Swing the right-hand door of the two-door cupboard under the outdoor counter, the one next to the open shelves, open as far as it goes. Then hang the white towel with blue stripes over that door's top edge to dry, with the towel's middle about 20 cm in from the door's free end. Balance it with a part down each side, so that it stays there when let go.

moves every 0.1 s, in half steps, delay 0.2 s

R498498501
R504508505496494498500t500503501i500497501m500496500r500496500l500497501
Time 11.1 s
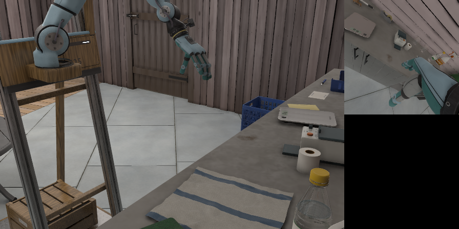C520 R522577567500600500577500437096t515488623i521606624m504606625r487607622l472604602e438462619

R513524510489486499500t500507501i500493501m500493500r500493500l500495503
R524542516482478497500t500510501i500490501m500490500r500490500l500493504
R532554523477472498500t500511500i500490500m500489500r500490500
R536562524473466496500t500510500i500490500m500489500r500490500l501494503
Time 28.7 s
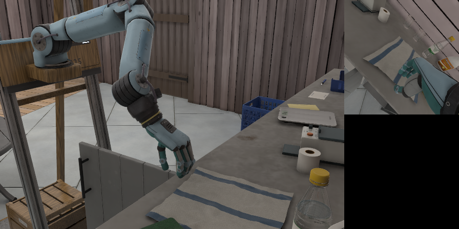C520 R506614454500600500591500459035t515522625i521572625m504571625r488572622l473574609e471522548

R524498488499518498500
R512498495
hold
hold
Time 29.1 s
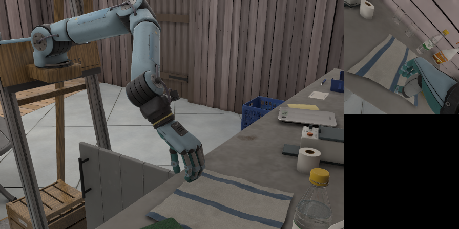C520 R511614451500600500585500447035t515522625i521572625m504571625r488572622l473574609e472525549

hold
hold
hold
hold
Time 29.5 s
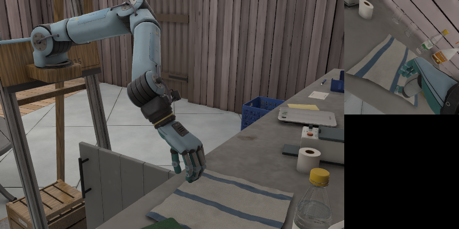C520 R511614451500600500585500447035t515522625i521572625m504571625r488572622l473574609e472525549

R498496504
hold
hold
hold
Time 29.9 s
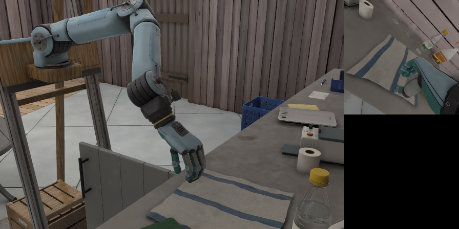C520 R511614452501600500585500447035t515522625i521572625m504571625r488572622l473574609e473525550

R498516501
R498534501
R500548500
R500546500
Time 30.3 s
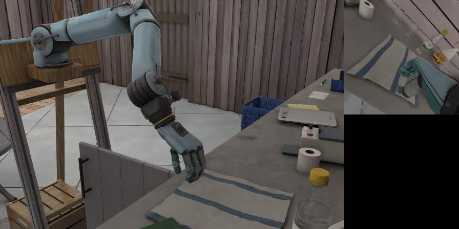C520 R511617452500600500585500447035t515522625i521572625m504571625r488572622l473574609e473526549

R500540500
R497536503
R497528503
R498520501
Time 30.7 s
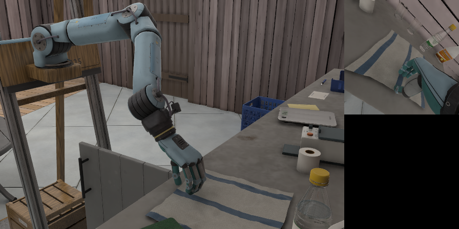C520 R512625452500600500585500447035t515522625i521572625m504571625r488572622l473574609e473531547

R498512501
hold
hold
Rt500503500i500499500m500498500r500498500l500498500
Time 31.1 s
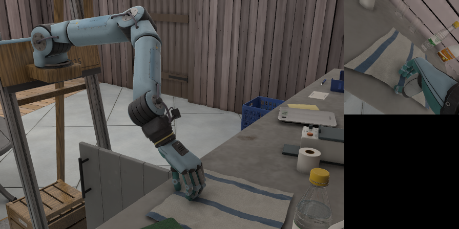C520 R512627452501600500585500447035t515522625i521572625m504571625r488572622l473574609e473532547

Rt500506500i500496500m500495500r500495500l500495500
Ri500496500r500495500
Rt500506500i500496500m500495500r500494500l500495500
Rt500505500i500496500m500495500r500494500l500495500
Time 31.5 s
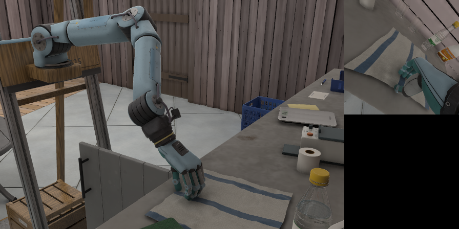C520 R511627452500600500585500447028t515525625i521569625m504567625r488568622l473570609e473532547

Rt500505500i500496500m500495500r500494500l500495500
R498502501t500505500i500496500m500495500r500494500l500495500
Rt500506500i500496500m500495500r500494500l500495500
Rt500506500i500496500m500495500r500494500l500495500
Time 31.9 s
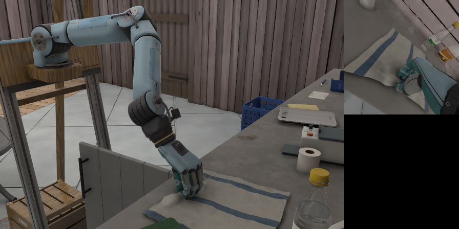C520 R511627452500600500585500447018t515530625i521564625m504561626r488561622l472564609e473532547

Rt500506500i500495500m500495500r500494500l500495500
Rt500506500i500495500m500494500r500494500l500495500
Rt500506500i500495500m500494500r500494500l500495500
Rt500507499i500495500m500494499r500494499l500495500
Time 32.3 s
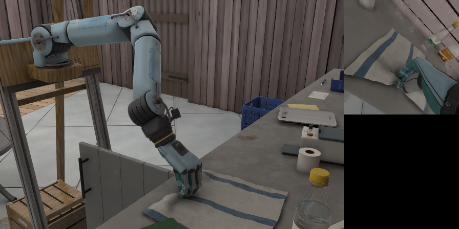C520 R511627451500600500585500447005t515537625i521558625m504555626r488553622l472557609e473532547

Rt500507499i500495500m500494499l500495500
Rt500507500i500495500m500495500l500495500
Rt500502499i500494499r500499500
Ri500493499m500499499l501498500
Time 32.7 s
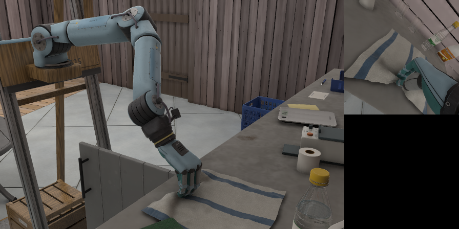C520 R512627451501600500585499447000t515540626i521554626m504551626r487547621l472551609e473532547

Rt501516495i499491497m500494497
Rt503534487i498483493m501490495
Rt506548475i497476488m501486493
R497500503t508551470i498473486m501484491
